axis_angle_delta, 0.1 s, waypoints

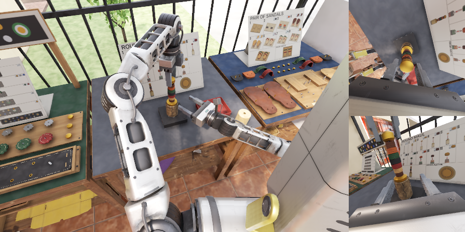R 537 148 120, 64 77 -1, 77 -64 0, 68. L 559 213 237, 0 0 -100, 96 -29 0, 44. Base. Camera 16 188 666, 63 2 -77, 1 -100 -1

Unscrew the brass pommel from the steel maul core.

right position: 0.0 0.0 0.0; rotation: 0.46 -0.80 -0.38 0.3
left position: 0.0 0.0 0.0; rotation: -0.01 -0.02 -1.00 15.7
base: 0.0 0.0 0.0
